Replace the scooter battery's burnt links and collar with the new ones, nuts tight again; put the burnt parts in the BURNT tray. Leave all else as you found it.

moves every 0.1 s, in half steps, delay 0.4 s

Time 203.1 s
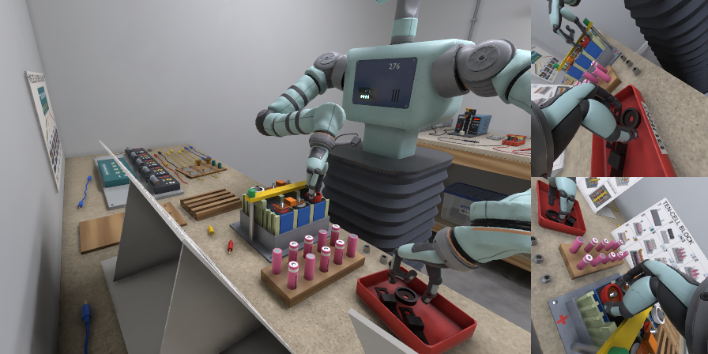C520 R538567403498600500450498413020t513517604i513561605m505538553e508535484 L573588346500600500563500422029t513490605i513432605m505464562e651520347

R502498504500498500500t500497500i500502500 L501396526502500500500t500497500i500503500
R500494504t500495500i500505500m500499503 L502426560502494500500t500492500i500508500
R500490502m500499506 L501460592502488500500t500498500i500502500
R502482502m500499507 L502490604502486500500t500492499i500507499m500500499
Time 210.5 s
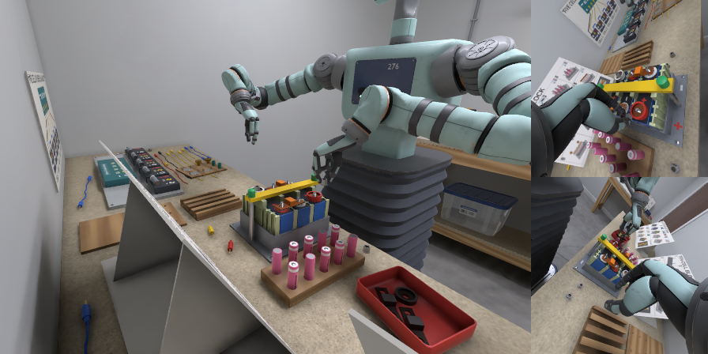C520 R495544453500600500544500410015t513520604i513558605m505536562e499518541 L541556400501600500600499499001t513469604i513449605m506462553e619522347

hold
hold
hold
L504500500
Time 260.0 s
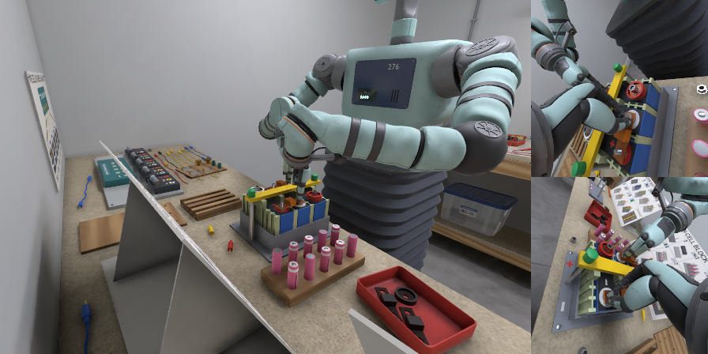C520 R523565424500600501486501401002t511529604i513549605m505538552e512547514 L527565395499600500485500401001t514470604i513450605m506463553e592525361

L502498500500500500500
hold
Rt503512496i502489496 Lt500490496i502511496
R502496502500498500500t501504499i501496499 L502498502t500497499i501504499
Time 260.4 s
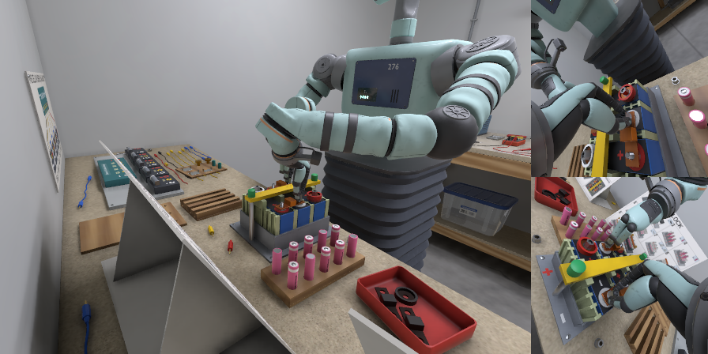C520 R522565424500600500454500411002t512529604i513549605m505538552e517551511 L527565395500600500454500411001t514470604i513449605m506463553e584521364

R502496502500490500500t500499500i500501500 L502496502500490500500t500501500i500499500
R502496502502450500500 L502496502500450500500t500501500i500499500
R502496502502408500500t500498500i500501500e451454530 L502496502500408500500t500501500i500498500e569542471
R502496500500390498500t500497500i500502500 L502498500500390500500t500502500i500498500
R502496500498388498500t500496500i500503500e458456496 L504498500500388502500t501502500i500497500
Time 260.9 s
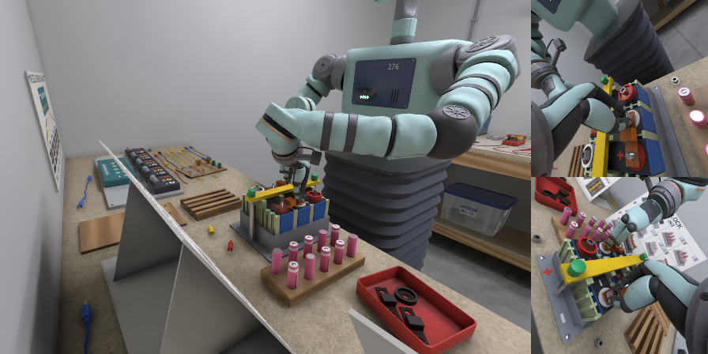C520 R523565424500600500456500410003t512528604i514550605m505538552e517551511 L527565395500600500455500411002t514471604i513449605m506463553e584521365

R502496500498388498500i500502499 L504498500500388502500
R502496500500388498500t500499500e470464449 L504496500500388502500i499500500e568532490
R500494500500386498500i499501500m500499504 L502496500502388502500t499502500i499500500m500501504
R502496500500386498500t501502500i500499500m500499510 L502498502502388502500t498498500i500502500m500501510e532532513
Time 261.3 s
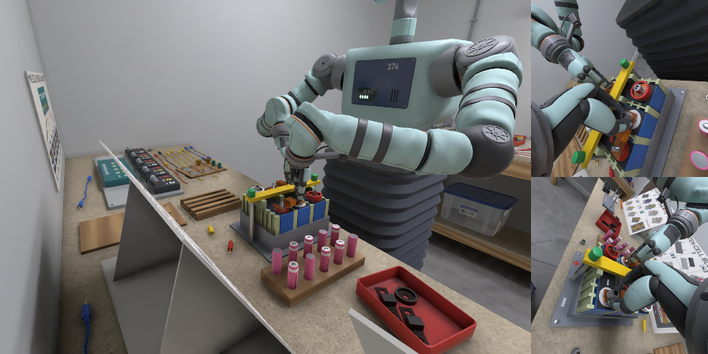C520 R522565424499600501522501402007t512525604i513553606m505538552e508543515 L527565395501600499522499402006t514473604i513447605m506463553e597527359

R502496502500386500500t501504500i500497500 L502498502500388500500t498496500i500504500
R504496502500396500500i500496500 L502498502500394500500e491540538
R502496500500438500500t500504500 L502496502498436502500t500498500i501505500
Rt500503500i500496500 Lt500498499i500502499
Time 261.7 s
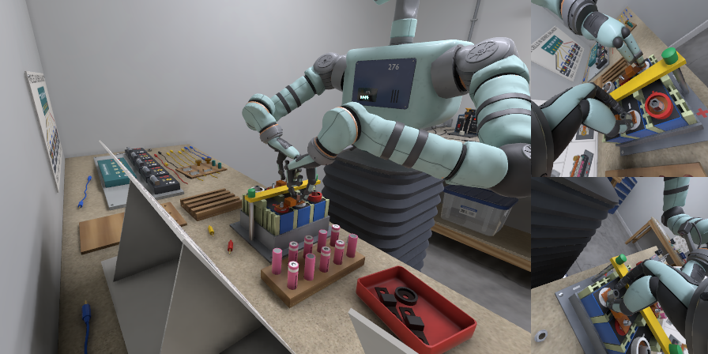C520 R523565424500600501589500454010t512524604i513555605m505537554e501534506 L527565395501600500588499453008t514475604i513445605m506463555e612534356

R502496502500498500500t500501500i500498500 L500498502498496500500t501492497i501507497m500500498
R502498502500506500500t500507498i501492498m500500498 L500498502500506500500t501486495i502513495m500500497
R500498502500546500500t501513495i502487495m500500497e503524534 L502498502500548498500t502484494i503514495
R500498502500592500500t502515495i503486494 L502498502500590498500m500500497
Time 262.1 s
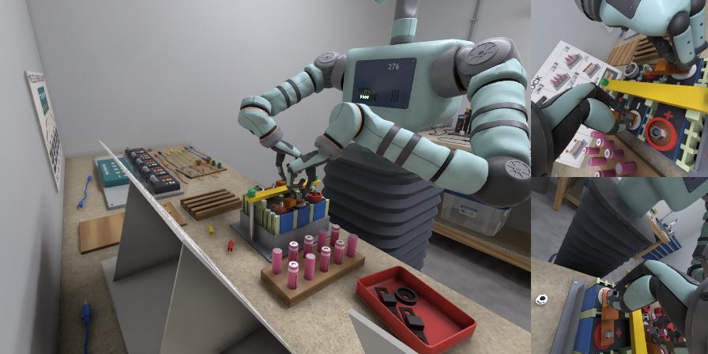C520 R523565424500600500599500512004t513527604i513551605m505537562e499526490 L527565395499600500599500512003t513472605i513449606m506464563e613541362

R500498504500610500500t503516495i503485494m500500497 L500498502500608500500i502513495m500500497e497460468
R500498504500612500500e517540579 L500498502500612500500t501487496i501514495
R500498504500612500500m500500497 L500496502500612500500m500500497
R500498504500612500500e526534559 L500496502500614500500e438472508
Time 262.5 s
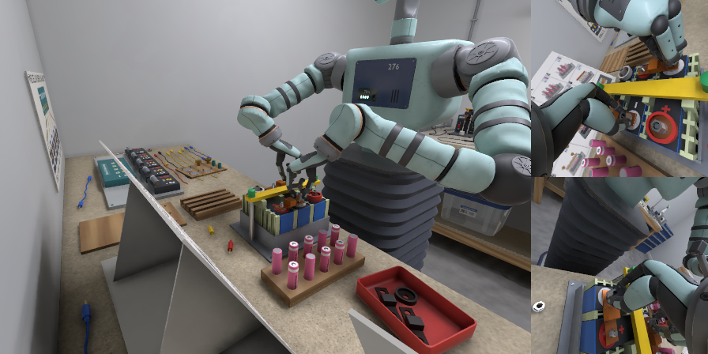C520 R523565424500600500599500488002t512529604i513549605m505537560e500528493 L527565395501600500599499487001t513470604i514450605m506464560e613539360

R502498502498612502500 L500498502502612500500
R502498502498612502500m500500498e535540517 L500498502502612500500t502486495m500500498
R504498502500612500500 L502498502500614500500
R502498502500606500500t504511496i501488496e549550470 L502498502498606500500t501489496i502510496
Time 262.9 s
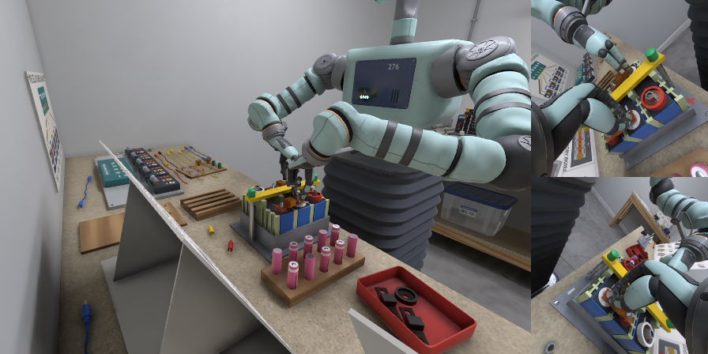C520 R522565424500600501555501417001t511530604i515550605m505537557e502536511 L527565395500600499555499417001t513470604i513450605m506463557e609530355

R502498502498564502500t501504499i500496499m500500501 L502496502498564500500t500496499i501503499m500500501
R504498500498512502500t500499500i500501500 L502496500498512500500t499501500i500499500
R504498500500454502500i500501500 L504498500498454500500t499501500i500499500
R502498500502410500500t500498500i500502500 L504498500498410500500t499502500i499499500
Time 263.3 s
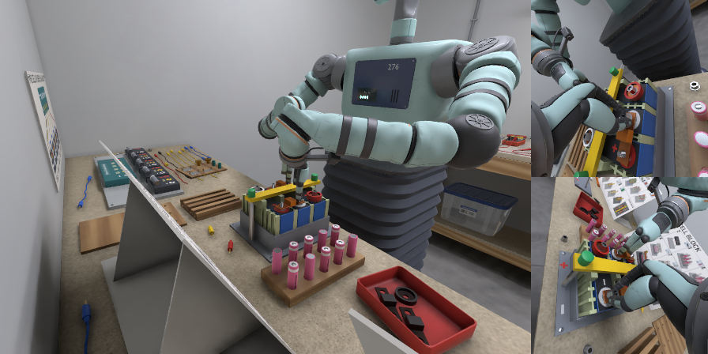C520 R522565424501600501474501403001t511530604i515550605m506537555e510545515 L527565395500600501473501404001t513471604i513450605m506463554e591523360

R502498500502392500500t500498500i500502500e455450516 L502498500500392500500t500502500i500498500e581542469
R502496500500388500500t500496500i500503500 L502498500500388500500t500503500i500497500
R502496500498388498500i500503500e467462471 L504498498500388500500
R500496500498388498500m500500501 L504498500500388502500i500499500e568528488
